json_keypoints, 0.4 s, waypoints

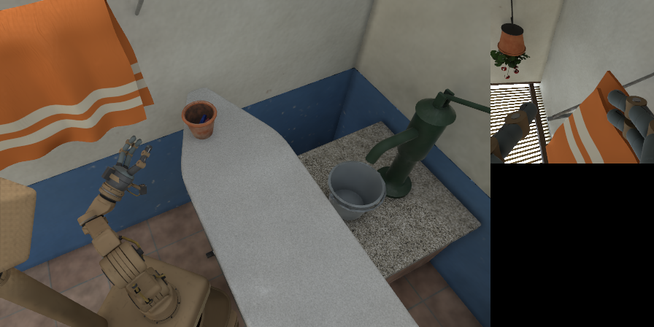R 340 107 1103, 88 -24 40, 40 83 -39, 62, tips 0 -39 123, 10 37 123, -10 38 123. Camera -82 -350 1791, 54 21 -82, 33 -94 -3
{"arm": {"points": [234.6, 136.3, 1054.5, 323.9, 73.2, 1118.8, 357.0, 141.0, 1087.3], "thumb": [0.0, -38.6, 122.7], "index": [9.7, 37.5, 123.3], "middle": [-9.7, 37.7, 122.8]}}

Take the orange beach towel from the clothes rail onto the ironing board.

{"arm": {"points": [238.3, 140.2, 1055.9, 328.8, 79.6, 1118.9, 359.5, 142.5, 1089.7], "thumb": [0.0, -34.6, 122.7], "index": [9.7, 32.5, 123.3], "middle": [-9.7, 32.7, 123.8]}}
